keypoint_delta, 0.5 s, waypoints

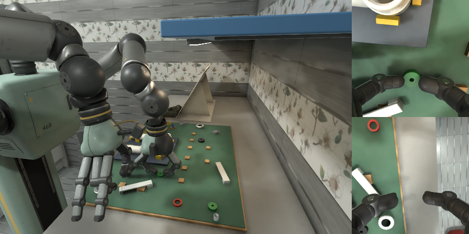R -129 285 330, 19 98 -11, -21 -6 -97, 29, tips 0 -24 129, 23 103 129, 0 23 130, -23 102 129. L -57 382 477, 1 100 1, 98 -1 -20, 16, tips 0 19 129, 23 -94 136, 0 -15 130, -23 -97 133. Base. Camera 397, -1 37 93, 100 2 0

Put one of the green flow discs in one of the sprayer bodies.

R502501500501500505499499496t500500500i500500500m500499500r500500500 L501484501485501501515501497t500497499i500503502m500505498r500510507 B500500500
